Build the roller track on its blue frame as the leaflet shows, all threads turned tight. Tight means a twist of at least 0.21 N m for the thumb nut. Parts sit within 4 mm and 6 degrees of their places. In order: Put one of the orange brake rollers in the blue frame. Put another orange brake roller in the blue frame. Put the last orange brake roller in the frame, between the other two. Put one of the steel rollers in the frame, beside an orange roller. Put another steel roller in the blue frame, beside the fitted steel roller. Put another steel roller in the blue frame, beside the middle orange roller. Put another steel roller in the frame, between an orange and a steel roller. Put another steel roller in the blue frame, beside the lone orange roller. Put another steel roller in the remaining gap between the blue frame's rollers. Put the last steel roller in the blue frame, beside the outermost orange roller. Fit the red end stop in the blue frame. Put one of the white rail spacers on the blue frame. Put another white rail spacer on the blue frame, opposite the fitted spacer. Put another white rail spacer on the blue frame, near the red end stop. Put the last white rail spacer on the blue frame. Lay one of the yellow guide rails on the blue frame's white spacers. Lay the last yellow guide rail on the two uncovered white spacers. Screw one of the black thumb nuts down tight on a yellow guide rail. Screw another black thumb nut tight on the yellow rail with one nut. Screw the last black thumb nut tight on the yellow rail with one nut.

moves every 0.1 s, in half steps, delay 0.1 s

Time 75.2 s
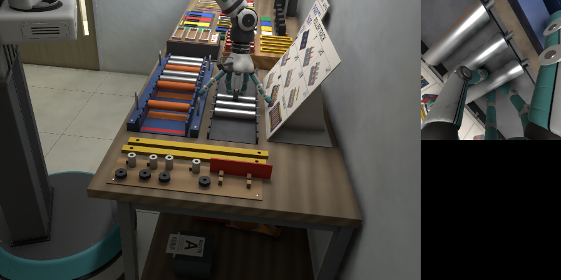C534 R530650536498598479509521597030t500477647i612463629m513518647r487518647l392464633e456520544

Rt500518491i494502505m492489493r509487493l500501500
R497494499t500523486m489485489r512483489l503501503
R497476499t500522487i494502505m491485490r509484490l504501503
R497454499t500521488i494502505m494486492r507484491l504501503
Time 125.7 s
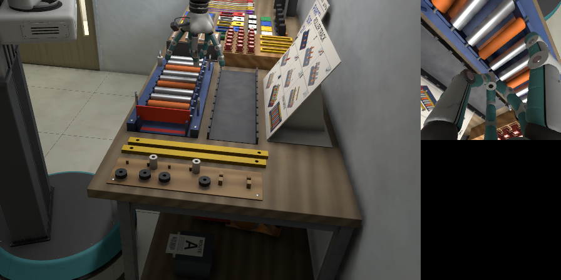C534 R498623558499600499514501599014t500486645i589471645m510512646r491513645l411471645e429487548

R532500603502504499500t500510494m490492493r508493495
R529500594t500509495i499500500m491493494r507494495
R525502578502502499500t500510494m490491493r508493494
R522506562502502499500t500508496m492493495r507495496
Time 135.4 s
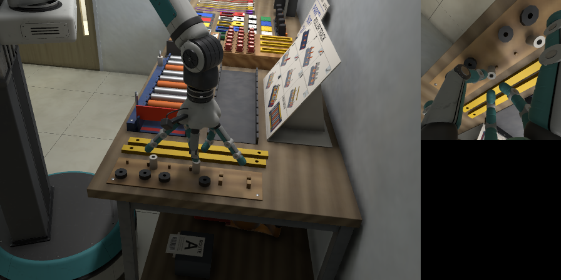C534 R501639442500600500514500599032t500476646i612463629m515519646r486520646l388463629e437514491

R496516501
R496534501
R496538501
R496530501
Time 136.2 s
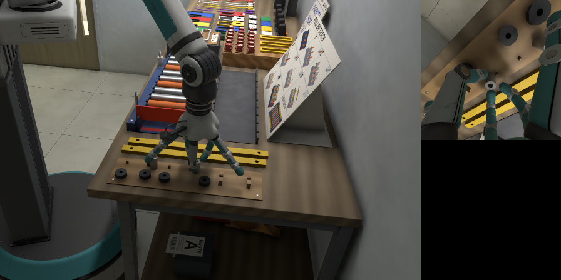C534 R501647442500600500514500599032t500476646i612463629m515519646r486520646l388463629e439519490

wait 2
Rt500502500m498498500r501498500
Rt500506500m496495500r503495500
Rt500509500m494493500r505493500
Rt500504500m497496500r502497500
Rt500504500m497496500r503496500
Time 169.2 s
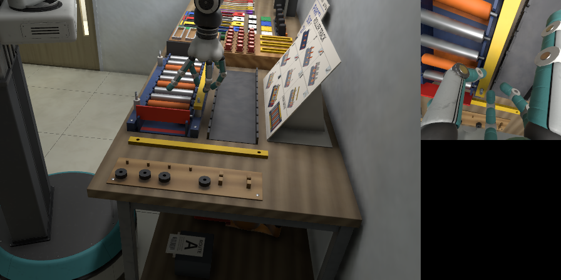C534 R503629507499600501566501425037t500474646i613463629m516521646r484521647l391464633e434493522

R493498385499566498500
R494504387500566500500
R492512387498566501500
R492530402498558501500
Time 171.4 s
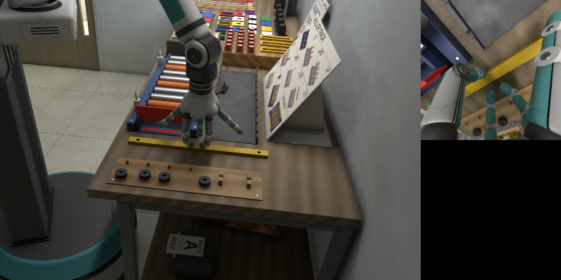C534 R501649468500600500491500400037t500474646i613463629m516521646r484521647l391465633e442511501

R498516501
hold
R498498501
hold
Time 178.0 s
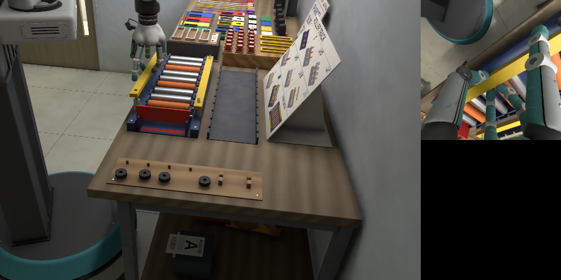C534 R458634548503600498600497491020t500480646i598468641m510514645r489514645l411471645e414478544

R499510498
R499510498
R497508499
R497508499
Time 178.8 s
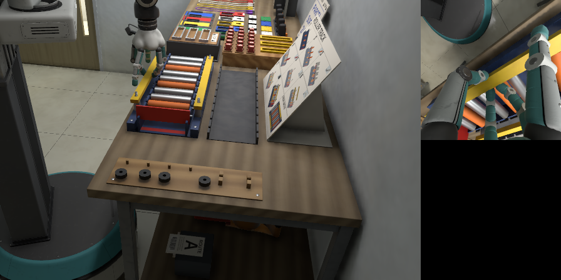C534 R458637548503600498599497491020t500480646i598468641m510513645r489514645l411471645e418480544

hold
R499498498
hold
hold
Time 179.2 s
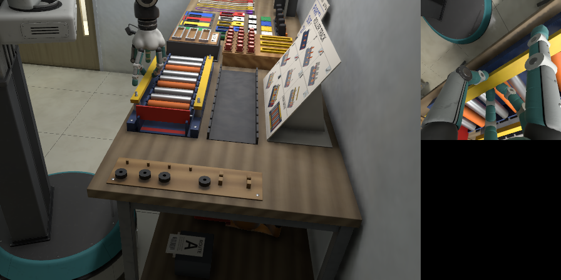C534 R458637548503600498599497491021t500480646i598468641m511513645r489513646l411471645e418480544

hold
Rt500518489m500488495r501488494
Rt500507496i501500500m500495498r500495498
Rt500499500m501500500r499500500
Rm501500500r499500500
Rm501501500r499501500
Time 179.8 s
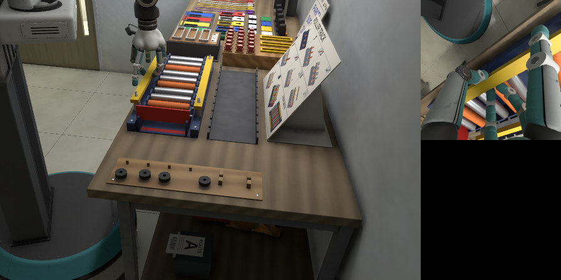C534 R458637548503600498599497491022t500478646i598468641m510514646r490514646l411471645e418480544

Rt500500499i499500501r499501500
Rt500498500m502502500r498502500
R497500499t500497500i499500501m503502500r497502500
Rt500497500
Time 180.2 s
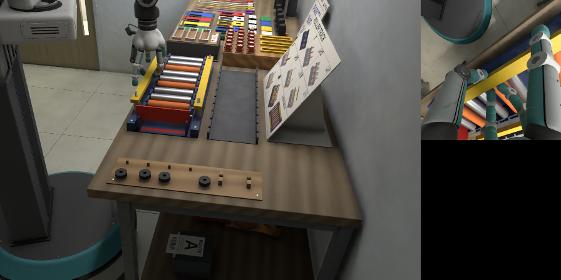C534 R458637548503600498599497491027t500476646i598468641m512516646r488516646l411471645e418480544

Ri506498496m502503500r498503500l491497495
R499496498t500500501m502503500r498503500l487496492
R499482498i511497492m501503501l487496492
R499464498i507498494m501502501r499502501l488496492
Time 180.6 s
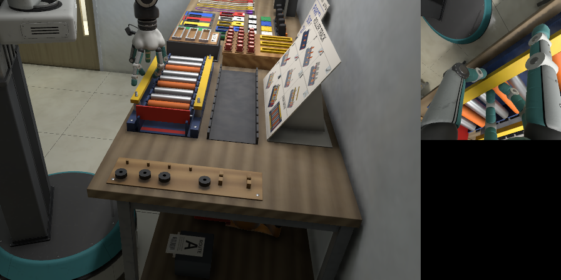C534 R458637548503600498599497491033t500474646i600467640m514519646r486519646l405469642e418480544

R497450499l491497494
R497446499i504499497l493498495
R497464499t500499500i505498496m500501500l494498495
R497486499i504499497l495498496
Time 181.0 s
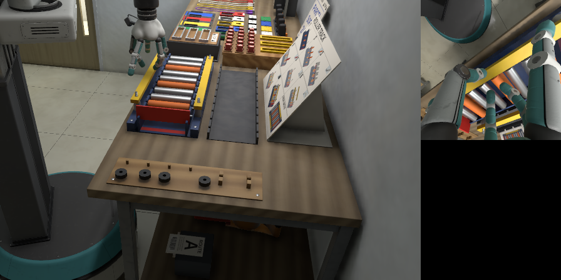C534 R458628548504600498599496491035t500475647i604466637m515520647r485521647l392465634e408476543

R499498498500500500500i504499497
Ri504499496
hold
hold
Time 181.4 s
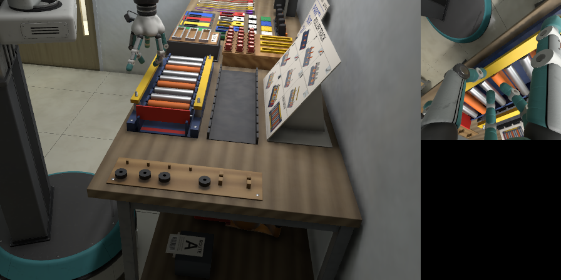C534 R458626548504600498599496491036t500474647i608465633m515521647r485521647l387463629e406475543

Ri502499498
R499500498i505498495
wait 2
Ri502499498
Ri502499498
Rt500498501i503499498m502502501r499502501l501500501
Rt500484505i498501502m510513505r491514505l506502506
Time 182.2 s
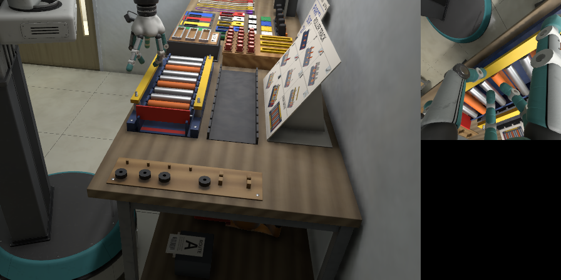C534 R458627548504600498599496491037t500473647i609464633m515521647r484521647l388463629e406475543

Rt500461506i488504509m523531506r477532506l516505512
Rt500451502i479507513m531543501r468544500l523508515
Rt500456496i479507512m528539495r471539495l521507512
Rt500472493
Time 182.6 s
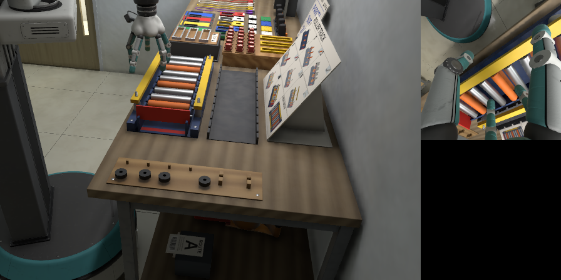C534 R458627548504600498599496491136t500424651i592470644m544561651r455562651l408470644e406475543

Rt500484495
hold
hold
Rt500500499m501501500
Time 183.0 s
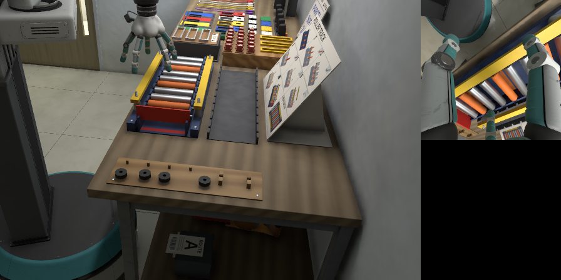C534 R458627548504600498599496491158t500408647i586472647m552572647r447572647l414472647e406475543

R499500490500498500500t500506500i497501500m498498500r502498500l503501500
R499500471500492500500t500509500i493502500m496494500r504495499l507502500
R498500448500486500500t500511501i491503500m494492500r506493500l509503500
R497500430500482500500t500510500i490503499m494492499r506492499l510503499
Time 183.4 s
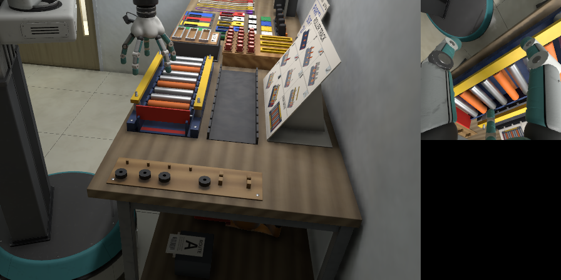C534 R458627542504600498600496496149t500417647i579474647m548567647r451567647l421474647e407475540

R496500415500478500500t500509500i490503500m494492500r506492500l510503500
R496500401501474502500i490503500m494491500r506491500l510503500
R498500392501472502500t500505500i490503500m494491500r506491500l510503500
R496500388498472501500t500505500i489504500m493491500r506491500l511504500
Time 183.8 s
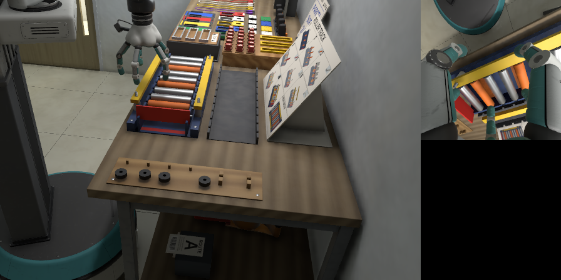C534 R457627525503600499599497512129t500426647i568478647m542558647r458558647l432478647e407475535

R496502388498472501500t500507500i489504500m493491500r507491500l511504500
R496502388498470501500t500508500i489504500m493491500r507491500l511504500
R496502388498470501500t500508500i489503500m493490500r507491500l511504500
R496500388499472503500t500508500i489503500m493490500r507491500l511504500
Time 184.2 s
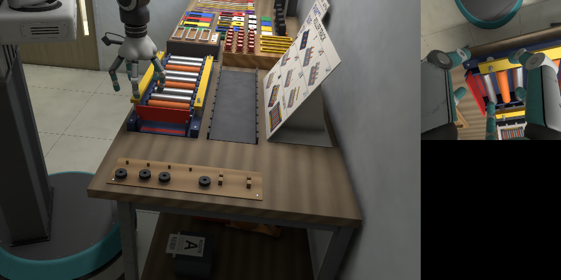C534 R457627502503600500594497533105t500435647i555482647m534547647r466547647l445482647e408477525

R496500388499472503500t500509500i489503500m493490500r507490500l511504500
R498500387498470501500t500509500i489504500m493490500r507490500l511503500
R498500387498470501500t500509500i489504500m493490500r507490500l511503500
R496502388496470501500t500510500i489504500m493490500r507490500l512503500
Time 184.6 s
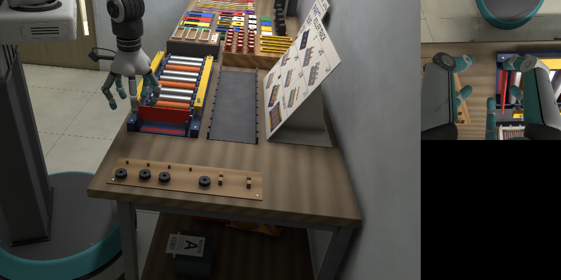C534 R456628478502600501585498552079t500445647i543486647m526535647r474536647l457486647e410480514

R496502388496470501500t500510500i488504500m493491500r507490500l512504500
R497500390499470503500t500511500i489503500m497495500r506491500l511504500
R498504392499472503500t500511500i494502500m497495500r503495500l505502500
R496514392498472501500t500511500i496501500m498497500r502497500l504501500
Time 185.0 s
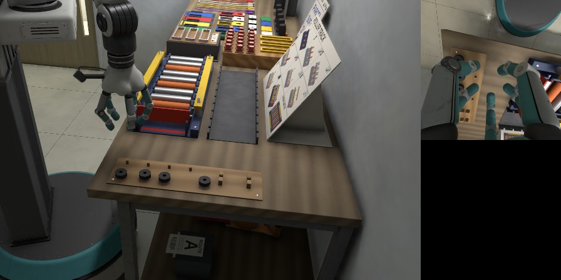C534 R455629451501600501570499571052t500460647i529490647m519526647r482525647l471491647e412487499

R495530405498474501500t500511500
R496548428498480501500t500505498i492503497m495494497r505493497l508503497
R498560453498488501500t500501500i499500500m499499500r501499500l501500500
R499558477498494501500t500502500i501500500l499500500
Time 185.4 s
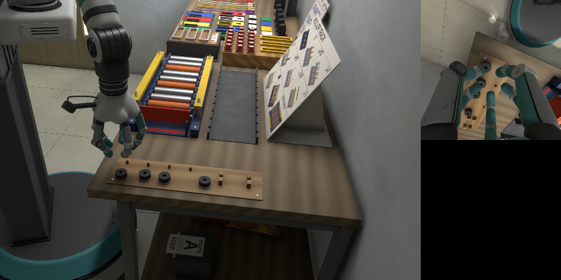C534 R455638434500600501558499581039t500469646i524492646m515521646r485521646l476492646e415498487

R500542492t500506499i495502498m497495498r503496498l505502498
R500520500497500499500t500501500i502500500m501501500r499501500l498500500
Rt500501500i501500500m500501500r500501500l499500500
Ri504499501m502504501r498503501l496499501
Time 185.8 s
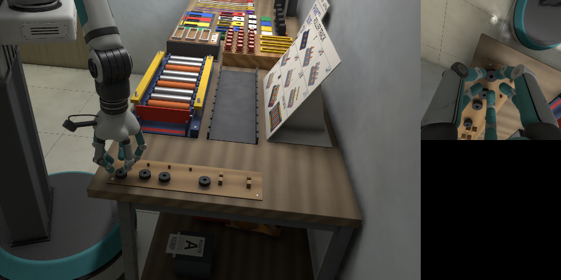C534 R455644433500600500558500582038t500471646i525492646m515521646r485521646l475492646e417501484

Ri502499501l498499501
hold
hold
R499496504
hold
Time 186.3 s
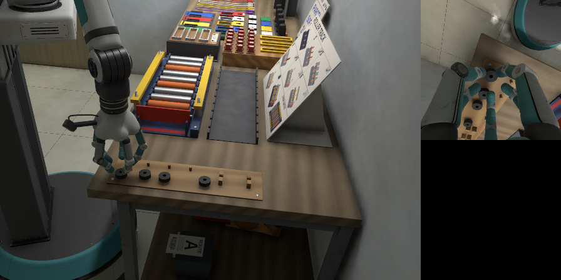C534 R455644433500600500558500582040t500472646i527491647m516523646r484522646l473491647e417501484

R499498503
hold
hold
R498516501
R498534501
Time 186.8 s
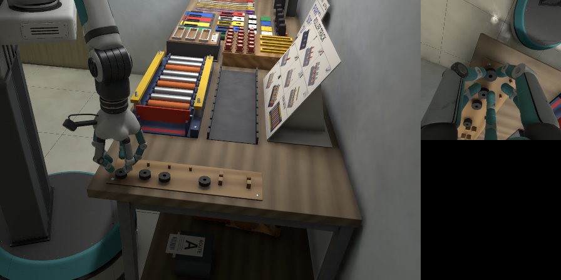C534 R455645433500600500558500582040t500472646i527491647m517523646r484522646l473491647e417502483

R498538501
R500530500
R499516503
hold
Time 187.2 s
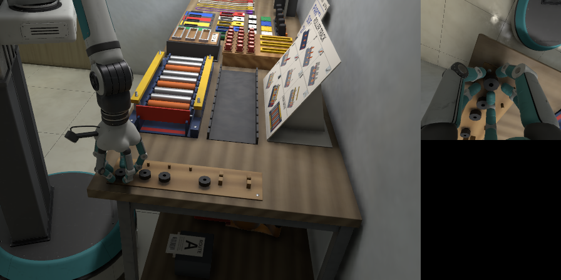C534 R455652433500600500558500582040t500472646i527491647m517523646r484522646l473491647e419506481

hold
hold
Rt500501500i498501500m500499500r501499500l502500500
Rt500504500i495502500m498496500r502496500l505501500
Rm496493500
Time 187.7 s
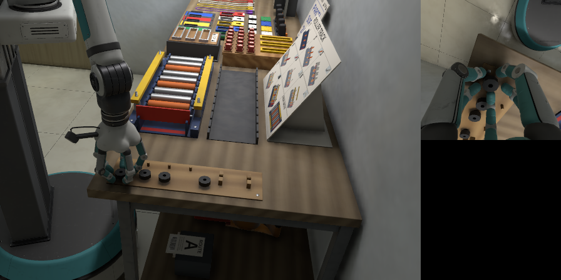C534 R455652433500600500558500582038t500473646i525492647m516522646r484521646l475491647e419506481

Rt500504500i495501500m497496500r503496500l505502500
Rt500504500i495501500m497496500r503497500l505502500
Rt500504500i496501500m497497500r503497500
Rt500501500i499501499m499500500r501500500l501501499
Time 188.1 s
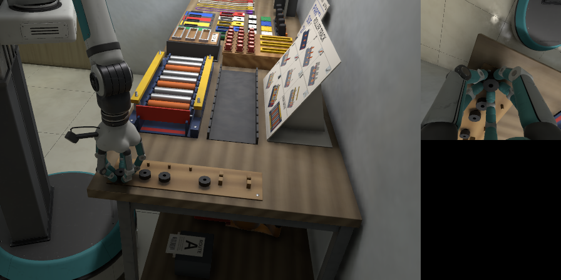C534 R455652433500600500558500582027t500478646i520493647m513518647r487518647l479493647e419506481

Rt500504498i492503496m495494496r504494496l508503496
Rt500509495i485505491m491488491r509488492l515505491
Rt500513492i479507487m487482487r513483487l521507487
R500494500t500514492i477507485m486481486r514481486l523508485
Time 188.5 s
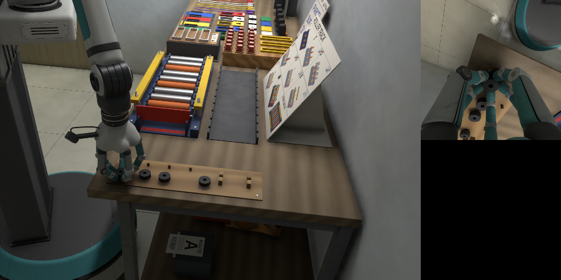C534 R455652433500600500558500582023t500481645i518494645m512516645r489516645l481493646e419506481

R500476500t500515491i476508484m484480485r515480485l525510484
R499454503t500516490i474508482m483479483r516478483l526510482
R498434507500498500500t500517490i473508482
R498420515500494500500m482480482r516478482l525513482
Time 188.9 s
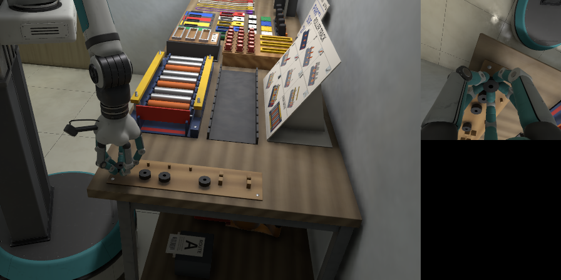C534 R455646433500600500558500582022t500482644i517497644m513513645r488516646l484490645e418503483

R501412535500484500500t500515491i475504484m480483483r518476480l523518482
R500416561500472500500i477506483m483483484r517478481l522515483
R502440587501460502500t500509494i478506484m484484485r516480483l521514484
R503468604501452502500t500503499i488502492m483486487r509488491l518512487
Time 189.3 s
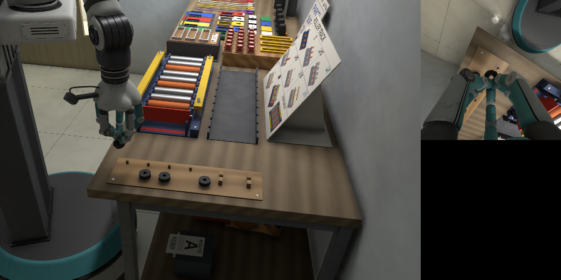C534 R455627445500600499541501591002t500493637i507500638m509511643r496505638l490494642e412488497

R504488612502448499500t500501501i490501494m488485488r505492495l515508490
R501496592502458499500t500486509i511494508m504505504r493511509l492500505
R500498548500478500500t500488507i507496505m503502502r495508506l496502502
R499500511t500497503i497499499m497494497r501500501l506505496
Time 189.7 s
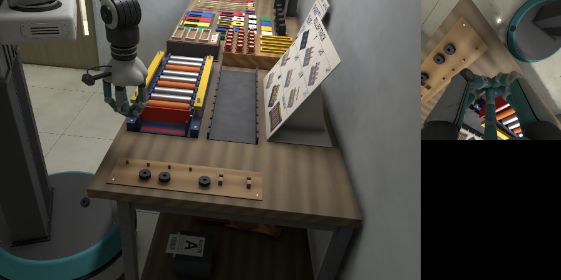C534 R456626463500600499514501599009t500487642i511497643m508512644r494508642l487494645e410483506

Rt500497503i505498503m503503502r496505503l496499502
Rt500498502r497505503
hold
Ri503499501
